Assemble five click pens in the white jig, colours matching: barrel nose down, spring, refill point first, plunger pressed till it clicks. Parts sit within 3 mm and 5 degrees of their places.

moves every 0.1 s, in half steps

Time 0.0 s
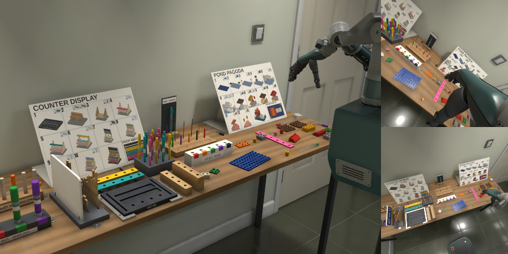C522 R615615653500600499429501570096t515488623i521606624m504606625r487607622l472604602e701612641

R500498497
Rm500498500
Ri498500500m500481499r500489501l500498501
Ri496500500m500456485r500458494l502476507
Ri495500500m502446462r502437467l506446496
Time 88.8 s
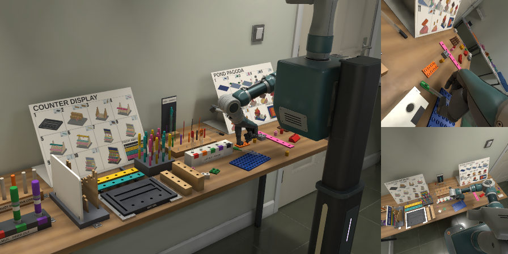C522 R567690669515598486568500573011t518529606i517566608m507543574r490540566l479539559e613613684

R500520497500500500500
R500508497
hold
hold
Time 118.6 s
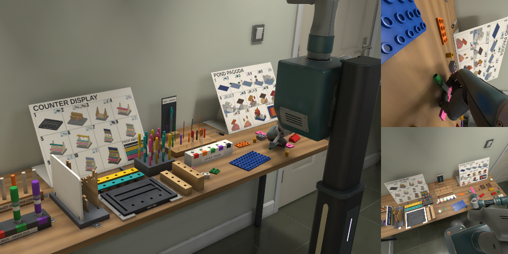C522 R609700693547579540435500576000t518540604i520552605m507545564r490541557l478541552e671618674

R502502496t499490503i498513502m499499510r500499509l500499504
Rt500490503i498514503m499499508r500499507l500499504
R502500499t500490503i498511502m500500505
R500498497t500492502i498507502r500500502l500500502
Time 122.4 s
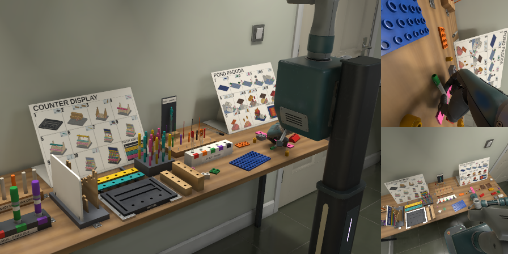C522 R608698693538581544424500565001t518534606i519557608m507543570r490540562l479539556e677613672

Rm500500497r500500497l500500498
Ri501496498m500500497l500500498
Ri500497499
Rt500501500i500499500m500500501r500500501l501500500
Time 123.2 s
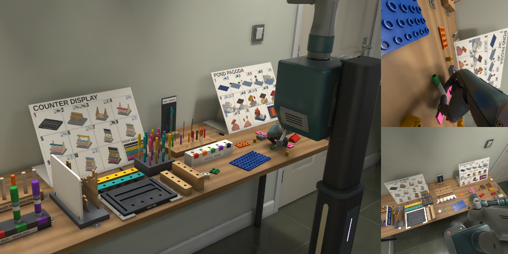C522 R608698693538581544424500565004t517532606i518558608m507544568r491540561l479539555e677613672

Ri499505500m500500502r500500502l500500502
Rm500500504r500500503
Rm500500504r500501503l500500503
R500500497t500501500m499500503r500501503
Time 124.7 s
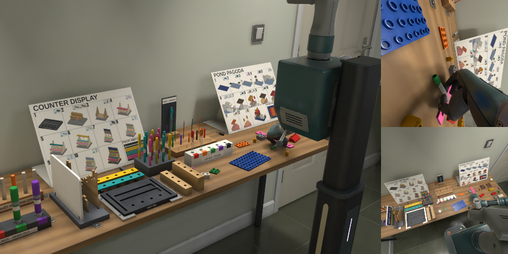C522 R608699693538581544424500565002t517534607i519559608m506543574r490540566l478539559e676614672

Rt501504497i501495497m500500497r500500497l501500497
Rt501507496i501493496
Ri501495497m500500497r500500497
Rt501508497i501493497m500500497r500500497l501501498
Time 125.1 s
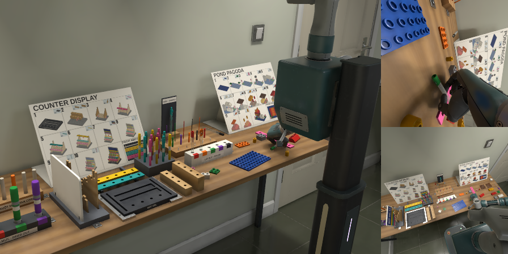C522 R608699693538581544424500565000t518535605i519557607m506543571r490540563l479539557e676614672

Rt501506498i501494498m500500497l501501498
Rt500503499i500497499m500500497r500500497l500501498
Ri500498499m500500497l500500498
Rm500500497r500501497l500500498
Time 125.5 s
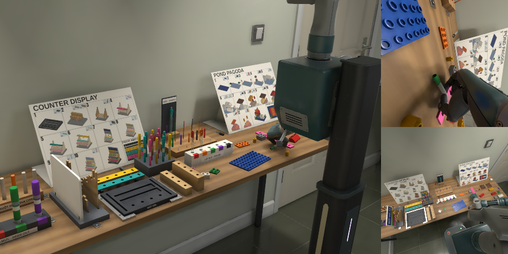C522 R608699693538581544424500565000t518535606i519557607m506543567r490540560l479540554e676614672

R500490497t500503499m500501498l500501498
R499482496
R497476495
R493474493t500504499i500496499r500502499
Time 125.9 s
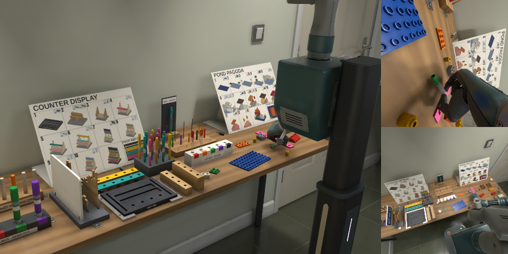C522 R608696692538581544424500565001t518535606i519557607m506544565r490541558l478541552e677612672

R491474491
R493478493t500504498m500501499
R497486495t501505498i501496498
Ri501495498
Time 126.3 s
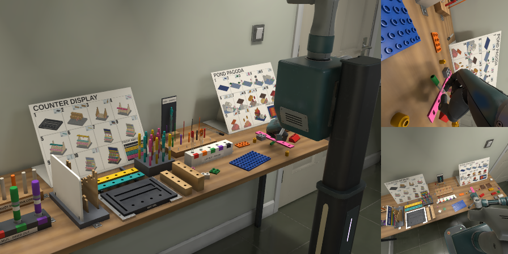C522 R606691691538581544424500565001t518535606i518557608m506545564r490542557l478541552e678611672

Rm500500499r500501499l500500499
hold
R498496497t500505497
R486486490500502503500
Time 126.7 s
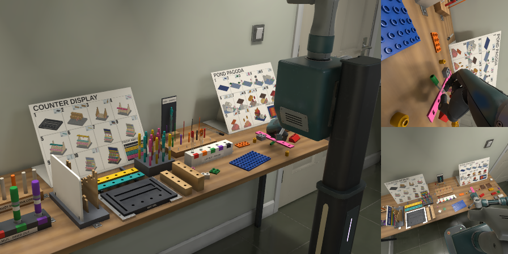C522 R606691691538581544424500565001t518535606i519556608m506545563r490543556l478541551e678611672

R471474484500504510500
R462468480498506518500
R458470478495508528500
R458472478494510533500
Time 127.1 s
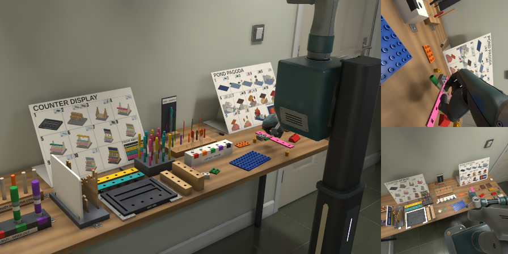C522 R598685688529587541428491569001t518535606i519556608m506545563r490543556l478541551e676612673

R459474477495512535500e493498505
R459476477493512535500e493498505
R459478480491510533500
R462480480490510534500
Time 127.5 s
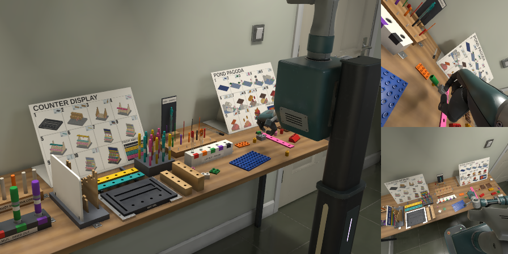C522 R589680683509593534438478575001t518535606i519556608m506545563r490543556l478541551e674613674

R463482479490510534500
R463482479490510534500
R463482479490510534500
R463482479487510534500
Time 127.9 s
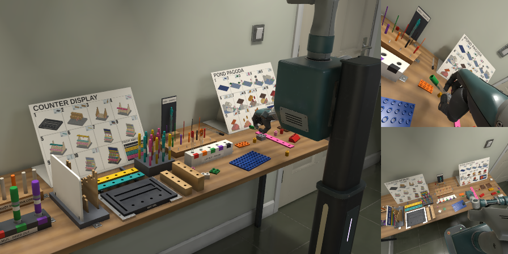C522 R580677679487595527451470582001t518535606i519556608m506545563r490543556l478541551e674615674

R463484479486510532500
R465484481486510532500
R465484481486510532500
R462484480486512532500
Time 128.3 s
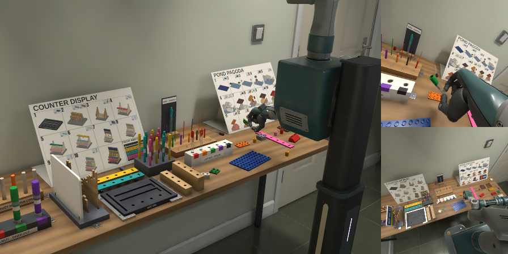C522 R571673675465592518466469589001t518535606i519556608m506545563r490543556l478541551e672618674

R462486480486512532500
R462486480483510532500e487512502
R463484479483508532500
R461484479483510532500
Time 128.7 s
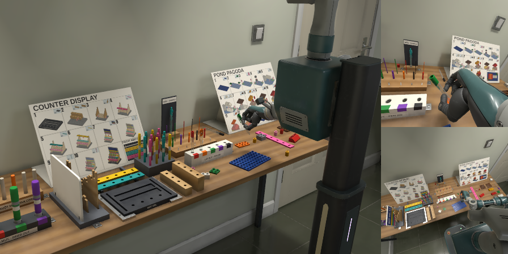C522 R562670671446583511480474595001t518535606i519556608m506545563r490543556l478541551e668622674

R459486477482510530500
R458488478482510530500
R457488477482508530500
R456486475479508529500e472528498
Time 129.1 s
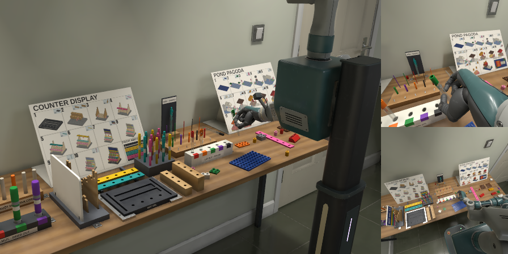C522 R552666666429570505492485599001t518535606i519556608m506545563r490543556l478541551e663629673

R453486475479510529500e464530498
R443488472482510527500
R433490467485508523500
R422498462490504514500e421550489
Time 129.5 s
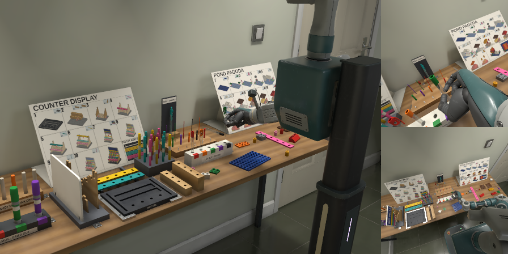C522 R539663661416555501501499600001t518535606i519556608m506545563r490543556l478541551e652638672

R421510460e413544488
R442522470500500500500e439532487
R473530482e474520487
R493520493
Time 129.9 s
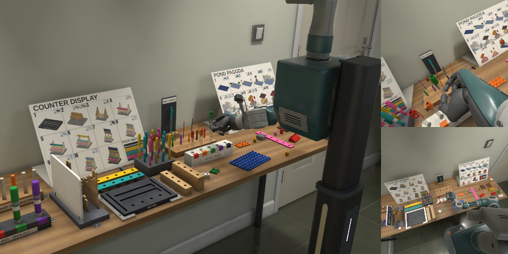C522 R527667655415553501501500600001t518535606i519556608m506545563r490543556l478541551e638646669

R499506496
hold
hold
R498506497497500502500
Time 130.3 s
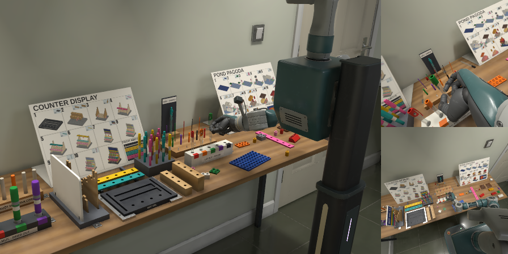C522 R527668654415553501501500600001t518535606i519556608m506545563r490543556l478541551e638646668

R498514497496500505500
R498520497496500505500
R499520496
R499520496
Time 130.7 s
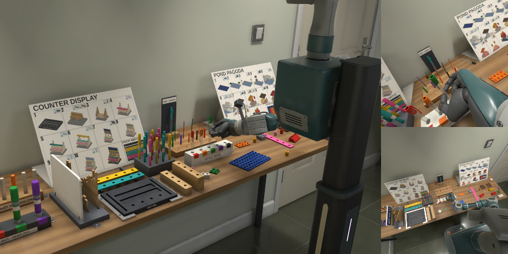C522 R526672654414550500501503600001t518535606i519556608m506545563r490543556l478541551e639648667

R500520497
R500522500
R500524497
R500526497e510516483
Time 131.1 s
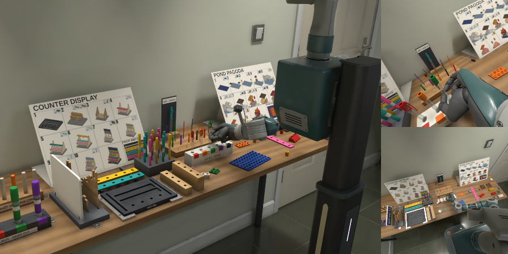C522 R526678654414550500501503600001t518535606i519556608m506545563r490543556l478541551e640650665

R500524497e513518481
R500514497
hold
hold
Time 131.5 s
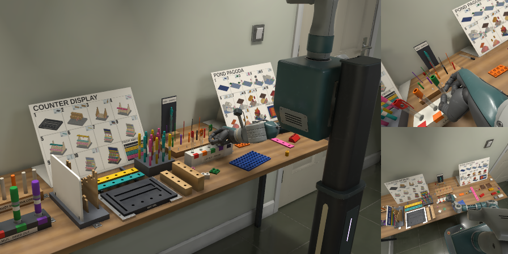C522 R526680654414550500501503600001t518535606i519556608m506545563r490543556l478541551e642652663

Rt501504499i501496498
Rt501503499i501497498
Rt500501500i500499500
Rt500500499i500501500
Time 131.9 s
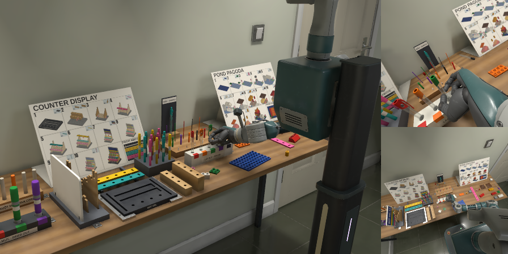C522 R526680654414550500501503600002t518534607i519557608m506545563r490543556l478541551e642652663

Rt500499499
Rt500498500i500502500
Rt500497501i499502500
Rt500494502i499507500m500500502r500499501l500499501
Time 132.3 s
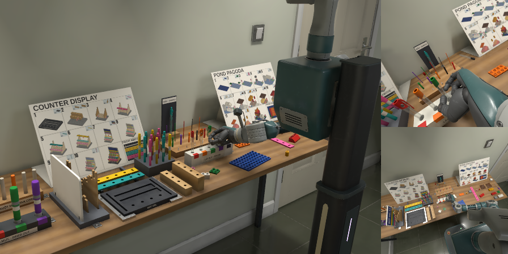C522 R526680654414550500501503600006t518532607i518560608m506545563r490543556l478541551e642652663

Rt500492501i499509500m500499505r500500503l501498503
Rt500495500m500498507r500499504l501499505
Rt499498499m500499507
R502498496m500500506r500497504l500500502
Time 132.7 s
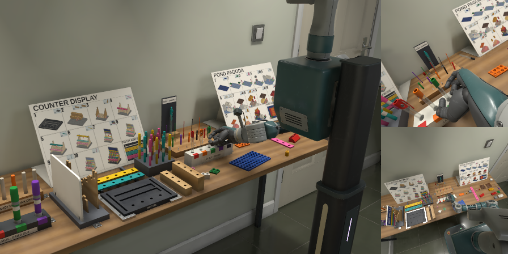C522 R526680654414550500501503600015t517526607i518568608m506543571r490542560l479540556e642652663

R513494498t500500499r500498504l500500502
R528490498r500499505
R534486496m500500501r500500502l500500502
R534482489r500500502l500500502
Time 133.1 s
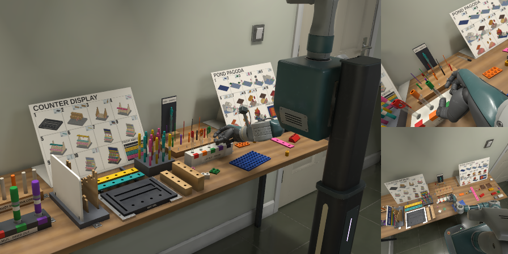C522 R532678654414550500501503600015t517526606i518568608m506543574r490540565l478540558e646651663

R535488470
R538498453e526504489
R534506454e521506488
R523508467l501499501e516506488
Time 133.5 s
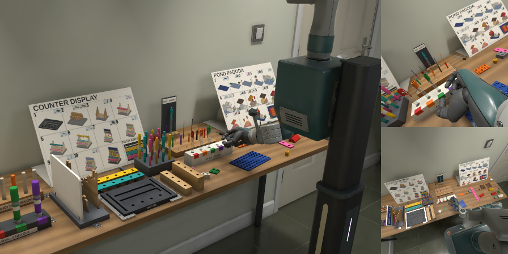C522 R540677646414550500501503600015t517526606i518568608m506543574r490540566l478540559e651651661

R512506482e510504493
hold
hold
hold
B500498500
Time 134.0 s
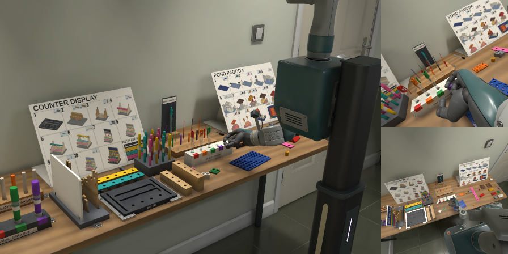C522 R541678645414550500501503600015t517526606i518568608m506543574r490540566l479539560e652652660

B500493500
B500485500
B500476500
B500468500
